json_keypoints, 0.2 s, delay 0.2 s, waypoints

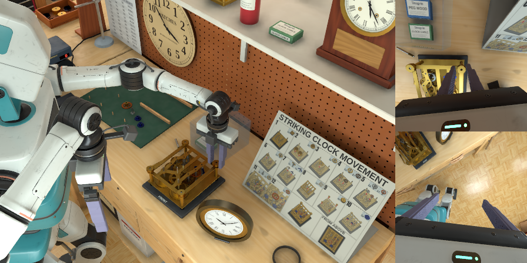R 301 -265 411, 0 0 -100, 0 -100 0, 128. L 608 89 107, 0 0 -100, 77 -64 0, 32. Base. Camera 465 -866 1199, 6 71 -70, 100 -10 -1
{"right": {"points": [301.3, -265.0, 531.4, 301.4, -190.9, 411.4, 301.3, -338.9, 411.3]}, "left": {"points": [608.4, 88.9, 227.0, 627.9, 72.6, 106.9, 588.3, 105.6, 107.1]}, "base": [0.0, 0.0, 0.000]}

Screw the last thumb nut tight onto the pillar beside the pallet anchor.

{"right": {"points": [300.8, -264.9, 531.5, 300.9, -190.8, 411.6, 300.8, -338.8, 411.4]}, "left": {"points": [608.4, 89.4, 226.5, 633.3, 94.8, 106.5, 582.7, 84.2, 106.6]}, "base": [-0.1, 0.0, 0.000]}
